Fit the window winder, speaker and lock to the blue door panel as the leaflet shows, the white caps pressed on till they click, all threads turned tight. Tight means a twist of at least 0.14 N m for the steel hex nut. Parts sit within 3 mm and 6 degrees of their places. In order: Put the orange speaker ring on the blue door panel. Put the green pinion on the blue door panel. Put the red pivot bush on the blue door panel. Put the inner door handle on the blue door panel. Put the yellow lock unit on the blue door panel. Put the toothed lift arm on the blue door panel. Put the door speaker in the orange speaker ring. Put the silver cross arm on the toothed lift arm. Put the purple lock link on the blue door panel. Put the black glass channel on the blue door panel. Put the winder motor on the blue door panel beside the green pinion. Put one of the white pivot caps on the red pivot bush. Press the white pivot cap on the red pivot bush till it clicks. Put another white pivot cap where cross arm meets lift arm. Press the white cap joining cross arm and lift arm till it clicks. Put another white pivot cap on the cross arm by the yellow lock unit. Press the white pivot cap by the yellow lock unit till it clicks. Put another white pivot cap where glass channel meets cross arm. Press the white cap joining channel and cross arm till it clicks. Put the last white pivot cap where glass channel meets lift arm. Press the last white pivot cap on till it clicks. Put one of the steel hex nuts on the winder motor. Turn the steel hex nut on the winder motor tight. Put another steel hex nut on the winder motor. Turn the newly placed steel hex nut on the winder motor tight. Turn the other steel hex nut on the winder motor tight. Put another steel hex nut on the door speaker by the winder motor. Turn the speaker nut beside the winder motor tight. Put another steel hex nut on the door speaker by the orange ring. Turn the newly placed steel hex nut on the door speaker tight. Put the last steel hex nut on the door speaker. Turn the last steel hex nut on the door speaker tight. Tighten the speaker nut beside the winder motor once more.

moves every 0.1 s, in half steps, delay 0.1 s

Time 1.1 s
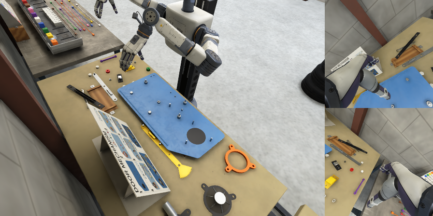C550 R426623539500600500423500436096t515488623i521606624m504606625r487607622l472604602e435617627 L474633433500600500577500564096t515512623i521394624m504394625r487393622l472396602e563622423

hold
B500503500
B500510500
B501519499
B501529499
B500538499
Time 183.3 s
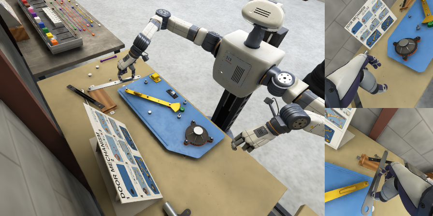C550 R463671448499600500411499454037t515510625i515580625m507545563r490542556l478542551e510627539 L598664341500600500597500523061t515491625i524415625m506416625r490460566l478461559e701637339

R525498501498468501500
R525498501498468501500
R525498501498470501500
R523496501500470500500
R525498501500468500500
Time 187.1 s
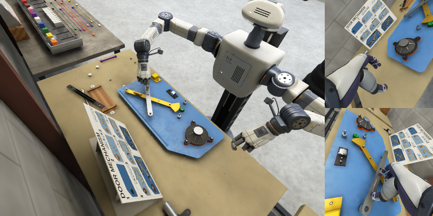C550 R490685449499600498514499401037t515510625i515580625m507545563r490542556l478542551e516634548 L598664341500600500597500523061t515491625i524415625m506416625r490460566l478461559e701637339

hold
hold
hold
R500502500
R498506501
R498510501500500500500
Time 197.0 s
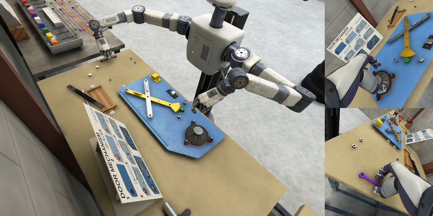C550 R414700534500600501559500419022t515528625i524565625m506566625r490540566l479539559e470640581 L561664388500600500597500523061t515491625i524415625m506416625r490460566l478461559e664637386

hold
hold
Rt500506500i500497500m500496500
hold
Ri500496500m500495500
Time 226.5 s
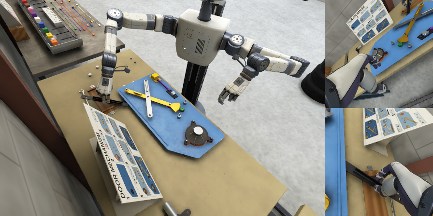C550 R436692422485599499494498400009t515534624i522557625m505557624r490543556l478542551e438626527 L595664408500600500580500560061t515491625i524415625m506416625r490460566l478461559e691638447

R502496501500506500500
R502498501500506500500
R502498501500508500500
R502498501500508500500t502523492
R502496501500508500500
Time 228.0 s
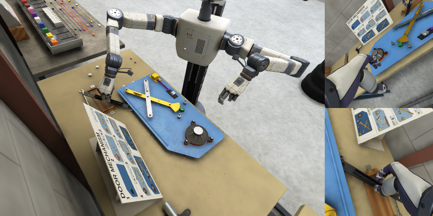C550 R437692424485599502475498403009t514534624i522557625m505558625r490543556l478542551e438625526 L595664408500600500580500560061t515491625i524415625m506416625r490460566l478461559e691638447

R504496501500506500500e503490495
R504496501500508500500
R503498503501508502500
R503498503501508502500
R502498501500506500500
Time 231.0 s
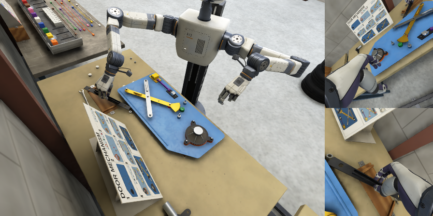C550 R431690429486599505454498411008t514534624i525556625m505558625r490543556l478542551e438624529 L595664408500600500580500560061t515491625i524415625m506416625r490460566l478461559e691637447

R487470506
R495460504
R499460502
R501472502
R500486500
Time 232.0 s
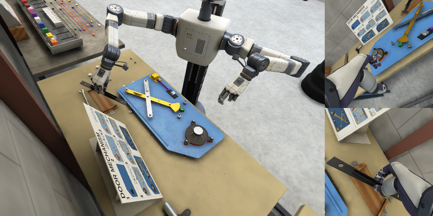C550 R430682430485599505454498411008t514534624i525556625m505558625r490543556l478542551e438621531 L595664408500600500580500560061t515491625i524415625m506416625r490460566l478461559e691637447

R500444500
R501436502e506472505
R501442502
R502458499
R500478500
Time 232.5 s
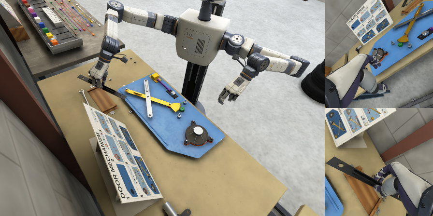C550 R430669430485599505454498411008t514534624i525556625m505558625r490543556l478542551e439616532 L595664408500600500580500560061t515491625i524415625m506416625r490460566l478461559e691637447

R500490500
Ri496487495m500489494
hold
hold
B501502498
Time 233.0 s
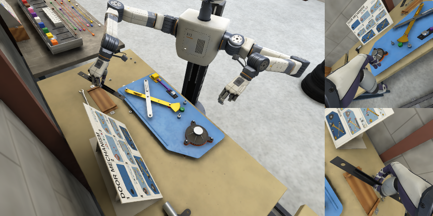C550 R430668430485599505454498411008t515534624i523558626m505557624r490543556l478542551e439616532 L595664408500600500580500560061t515491625i524415625m506416625r490460566l478461559e691637447

R500498500i498485494m500490495 B503507494
B506514489
B510522482
B513530476
B515537471
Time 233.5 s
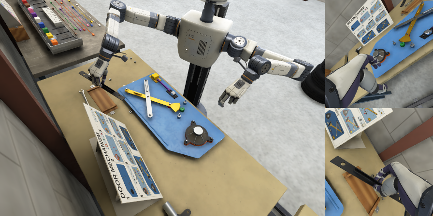C550 R430668430486599506450498414008t515534624i523557626m506558624r490543556l478542551e445616532 L595663399500600500583500556061t515491625i524415625m506416625r490460566l478461559e692637434

B517544466
B518550461
B518556457
B517560455
B517564452
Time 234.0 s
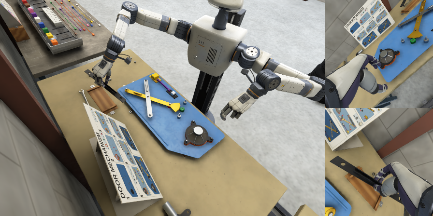C550 R436668431487599508438498422008t515534624i523557626m506558624r490543556l478542551e465616529 L594664376500600500590500544061t515491625i524415625m506416625r490460566l478461559e695637396

B515568449
B512569449
B510572448
B507571449
B505568451
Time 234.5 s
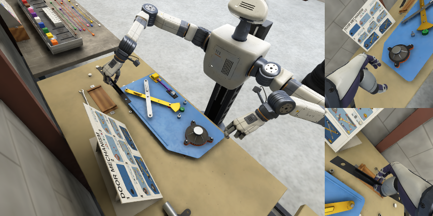C550 R448668434488599510424498435008t515534624i523557626m506558624r490543556l478542551e496616525 L593664350500600500597500526061t515491625i524415625m506416625r490460566l478461559e696637351

B502564453
B499560456
B497556459
Rt502523491m500491495 B496550464
B496543468
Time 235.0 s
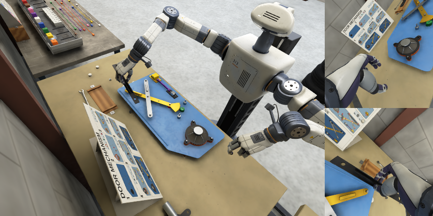C550 R465668438490599512414498449008t515534624i523557626m506558624r490543556l478542551e525616520 L594664331500600500600500509061t515491625i524415625m506416625r490460566l478461559e695637316

B495536473
B495527479
B497519485
B498512491
hold
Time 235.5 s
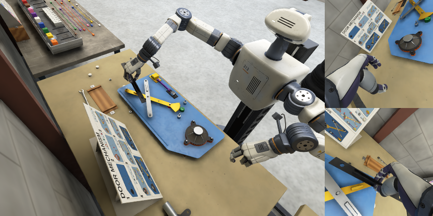C550 R472668440491599513411498455008t515534624i524557626m507558624r490543556l478542551e539616518 L593664325500600500600500503061t515491625i524415625m506416625r490460566l478461559e694637302

hold
hold
hold
hold
hold
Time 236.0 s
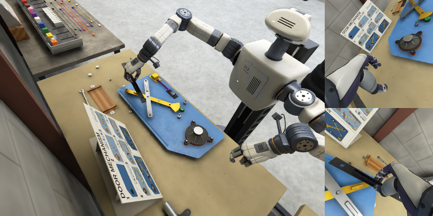C550 R472668440491599513411498455008t515534624i524557626m507558624r490543556l478542551e539616518 L593664326500600500600500503061t515491625i524415625m506416625r490460566l478461559e694637302

R494498523498498499500
R485500553495498497500
R474502587493496496500
R468502608492494494500
R465502619489494493500e536526564
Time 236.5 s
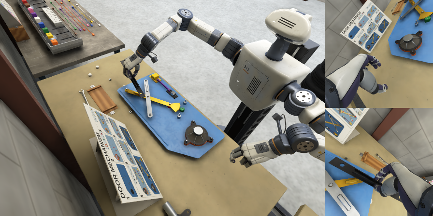C550 R466669458494600508412499452008t515534624i524557626m507558624r490543556l478542551e543621528 L593664326500600500600500503061t515491625i524415625m506416625r490460566l478461559e694637302

R465500619490494495500e536526558
R466500621493494496500e531522547
R465502619495494497500e526520536
R464504622498494499500
R465504619500494500500
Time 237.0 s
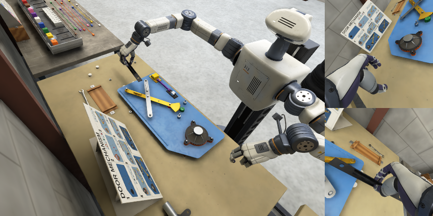C550 R458670487497600502415499447008t515534624i524557626m507558624r490543556l478542551e550626539 L593664326500600500600500503061t515491625i524415625m506416625r490460566l478461559e694638302

R468506610500494500500
R474512594
R482518564500496500500
R488524537
R495530518
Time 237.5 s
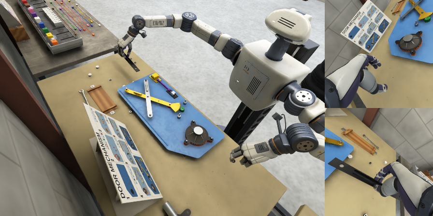C550 R452675505497600502417499445008t514534624i524557626m507558624r490543556l478542551e551630540 L593664326500600500600500503061t515491625i524415625m506416625r490460566l478461559e694638302

R497538511502500501500
R499542504
R501546502e500504500
R502548499
R502546499
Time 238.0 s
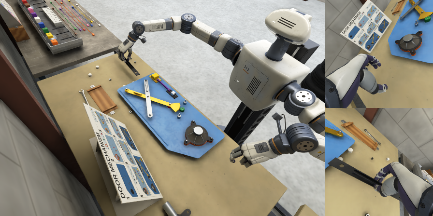C550 R452685506497600503417499445008t514534624i524557626m507558624r490543556l478542551e551632541 L593664326500600500600500503061t515491625i524415625m506416625r490460566l478461559e694638302

R502544499
R500538500
R500524500
hold
hold
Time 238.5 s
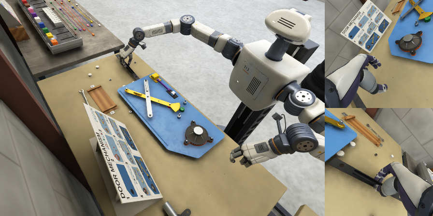C550 R452694506497600503417499445008t514534624i524557626m507558624r490543556l478542551e551634540 L593664326500600500600500503061t515491625i524415625m506416625r490460566l478461559e694638302

hold
Rt504523491
hold
R500496500
hold
hold
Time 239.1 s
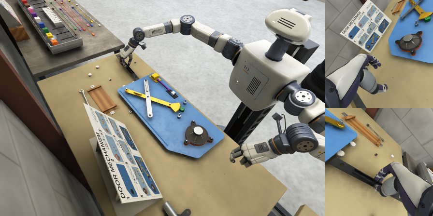C550 R452693506497600503417499445008t515534624i524557626m507558624r490543556l478542551e551634540 L593664326500600500600500503061t515491625i524415625m506416625r490460566l478461559e694638302

hold
R500496500497498497500
R500498500494496495500
R501502502493494496500
R501510502495496497500
R501516502
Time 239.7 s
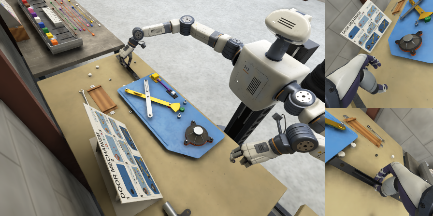C550 R452694506499600499418499442008t515534624i524557626m507558624r490543556l478542551e550635539 L593664326500600500600500503061t515491625i524415625m506416625r490460566l478461559e694638302

R502520499
R506520492
R512514484
R520506475
R521500473
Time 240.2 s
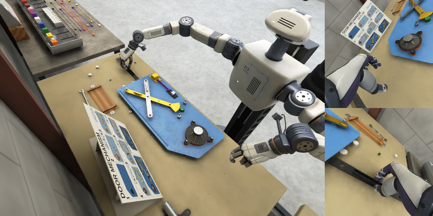C550 R454699504500600499418499442008t515534624i524557626m507558624r490543556l478542551e550636540 L593664326500600500600500503061t515491625i524415625m506416625r490460566l478461559e694638302

R514496477500502500500
R504496486500504500500
R496498493500508500500
R494498494500508500500
R494498495500508500500
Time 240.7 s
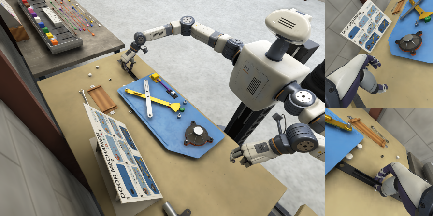C550 R455699500500600499416499445008t515534624i524557626m507558624r490543556l478542551e551636540 L593664326500600500600500503061t515491625i524415625m506416625r490460566l478461559e694638302

R494496495500508500500
R494498495500508500500
R493496496500508500500
R493498496500508500500
R493496496500508500500
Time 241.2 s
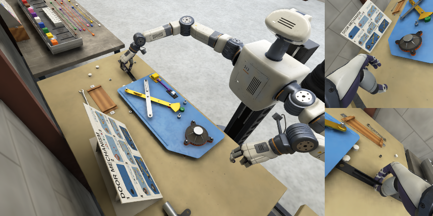C550 R453699499500600499413499451008t515534624i524557626m507558624r490543556l478542551e550635539 L593664326500600500600500503061t515491625i524415625m506416625r490460566l478461559e694638302

R493496496500508500500e493488492
R493496496500508500500e496488493
R493498496500508500500
R494498495500508500500
R493496496500508500500
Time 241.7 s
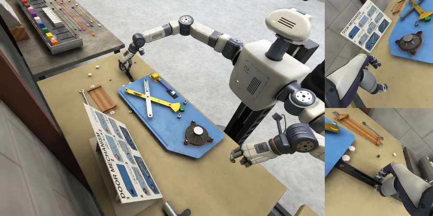C550 R451699498500600498409499458008t515534624i524557626m507558624r490543556l478542551e548634537 L593664326500600500600500503061t515491625i524415625m506416625r490460566l478461559e694638302

R494498495500508500500
R493498496500508500500
R493498496500508500500
R493496496501508502500
R494496495501508502500
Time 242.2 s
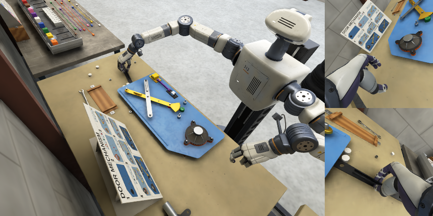C550 R450699497500600498407499463008t515534624i524557626m507558624r490543556l478542551e547633536 L593664326500600500600500503061t515491625i524415625m506416625r490460566l478461559e694638302

R494496494500508500500
R494498495500508500500
R493498496500510500500
R493498496500510500500
R493496496500508500500
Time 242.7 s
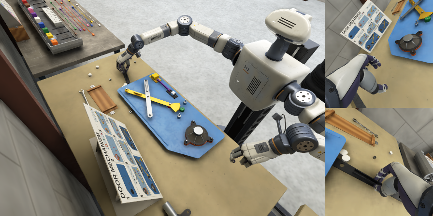C550 R448699496499600498404499471008t515534624i524557626m507558624r490543556l478542551e546633534 L593664326500600500600500503061t515491625i524415625m506416625r490460566l478461559e694638302

R494496495500508500500
R494496495500508500500
R494498494500508500500
R493498496500508500500
R493498496500508500500
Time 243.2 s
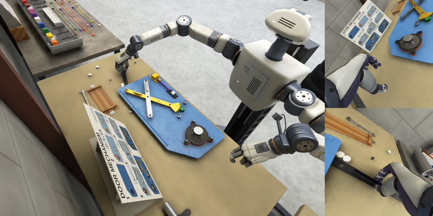C550 R446699495499600498403499477008t515534624i524557626m507558624r490543556l478542551e544632532 L593664326500600500600500503061t515491625i524415625m506416625r490460566l478461559e694638302

R493496496500508500500
R493496496500508500500
R493496496500508500500
R494498495500508500500
R494498495500508500500
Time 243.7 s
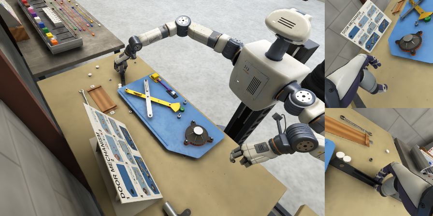C550 R444699494499600498401499484008t515534624i524557626m507558624r490543556l478542551e543632530 L593664326500600500600500503061t515491625i524415625m506416625r490460566l478461559e694638302

R494498495500508500500
R495496497501508502500
R499494498501506502500
R501480502500504500500
R502464506
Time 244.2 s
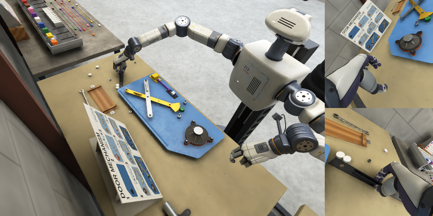C550 R443698493499600498401499490008t515534624i524557626m507558624r490543556l478542551e542631529 L593664326500600500600500503061t515491625i524415625m506416625r490460566l478461559e694638302

R500454506
R501454502
R500468500
hold
hold
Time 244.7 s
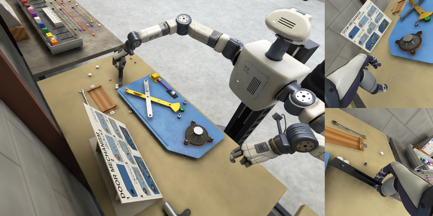C550 R443690494499600498400499490008t515534624i524557626m507558624r490543556l478542551e543629530 L593664326500600500600500503061t515491625i524415625m506416625r490460566l478461559e694638302

hold
R502474499e500488500
R502446499e505478503
R507418502t505523491i498486494m499491496e511472509
R518410511500498500500e518474519
R540426530500492500500e536484543
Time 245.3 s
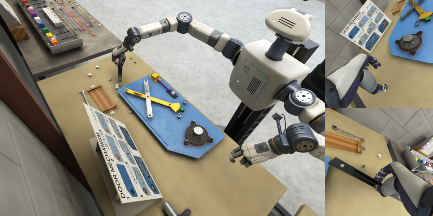C550 R444679494499600498400499490008t515534624i525557626m507558624r490543556l478542551e545624532 L593664326500600500600500503061t515491625i524415625m506416625r490460566l478461559e694637302

R564452545500488500500i496488495
R586480562500486500500
R596490569500484500500
R602498574499482498500i497486494
R602498574499482498500
